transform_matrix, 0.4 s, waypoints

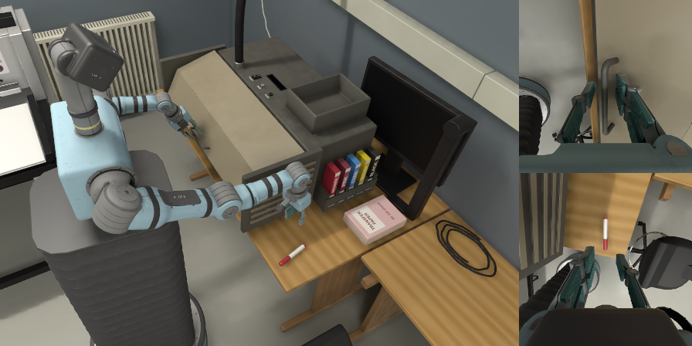R 571 -133 985, 13 5 -99, 34 -94 0, 36. L 385 466 908, 48 6 -87, 87 11 49, 34. Camera 75 -864 2112, 29 62 -73, 92 -38 5
right matrix: 0.930 0.344 0.129 0.571 0.341 -0.939 0.048 -0.133 0.138 -0.001 -0.990 0.985; gripper: 0.036
left matrix: -0.130 0.867 0.482 0.385 0.992 0.113 0.063 0.466 0.000 0.486 -0.874 0.908; gripper: 0.034

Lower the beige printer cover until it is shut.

right matrix: 0.930 0.342 0.135 0.570 0.337 -0.940 0.060 -0.133 0.147 -0.010 -0.989 0.985
left matrix: -0.130 0.868 0.479 0.372 0.992 0.112 0.066 0.464 0.004 0.484 -0.875 0.935
